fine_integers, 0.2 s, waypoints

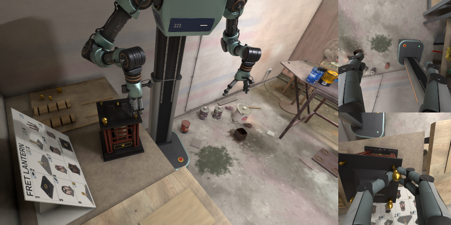R 365 -330 1119, 6 1 -100, 98 17 6, 4, tips 0 -10 145, 12 13 146, -12 9 146. L 269 286 1056, 0 0 -100, 0 -100 0, 126, tips 0 75 145, 12 -74 147, -12 -74 147. Base. Camera 963 -456 1669, -67 32 -67, 34 93 11
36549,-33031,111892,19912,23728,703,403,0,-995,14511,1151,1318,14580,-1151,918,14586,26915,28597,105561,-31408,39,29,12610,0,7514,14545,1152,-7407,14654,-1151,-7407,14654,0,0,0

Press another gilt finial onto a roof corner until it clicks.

36014,-32669,111672,19913,23808,702,0,0,-112,14122,1152,437,14261,-1152,412,14387,26984,28577,105540,-31457,-31,-5,12610,0,7516,14543,1152,-7410,14652,-1151,-7410,14652,-17,30,5
